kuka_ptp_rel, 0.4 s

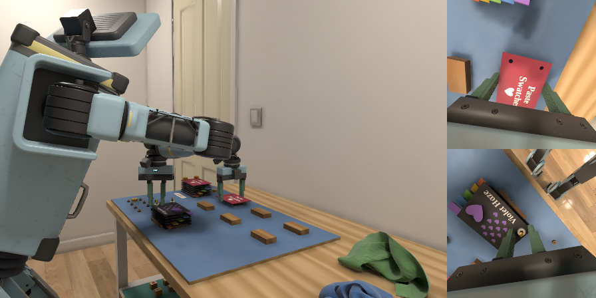R joints 103 4 -95 107 82 -93 44, 329 41 65, -6 -10 -99, -86 51 0, 28. L joints 105 1 -96 36 89 -79 -54, 648 76 33, 1 1 -100, 100 0 1, 87. Torso joints 427. Base. Camera -22 -947 358, 52 85 -11, 85 -53 1

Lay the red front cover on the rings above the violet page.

R: PTP_REL {A1 1.56, A2 3.78, A3 1.35, A4 4.57, A5 1.20, A6 -0.44, A7 0.48}
L: PTP_REL {A1 1.74, A2 4.52, A3 0.01, A4 11.83, A5 -0.64, A6 -1.19, A7 7.24}
L: GRIP(76.9)
